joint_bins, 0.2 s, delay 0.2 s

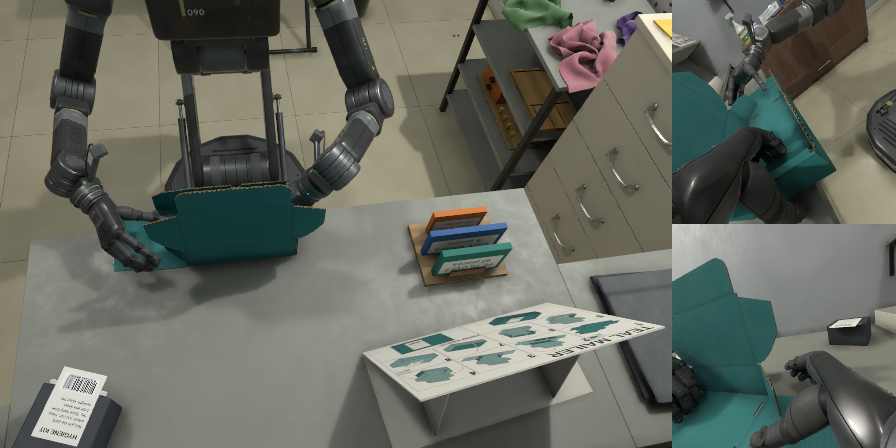R joints 12 24 -4 101 74 -43 7, 522 -160 842, 22 82 -53, 95 -5 31, 96, tips 26 -7 124, 20 106 124, 4 102 125, -12 101 122, -27 99 105. L joints 45 22 -31 88 69 -91 -52, 487 97 817, 2 0 -100, -2 100 0, 72, tips 15 -3 124, 21 -90 126, 4 -90 125, -13 -91 122, -27 -92 108. Torso joints 255. Base. Camera 1074 31 1800, -49 16 -86, 16 98 9

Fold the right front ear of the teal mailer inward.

95 112 145 166 80 128 167 254 127 128 128 128 128 128 128 128 128 128 128 128 128 128 128 128 128 128 128 128 128 128 192 128 128 128 128 128 128 128 128 128 128 128 128 128 128 128 128 128 128 128
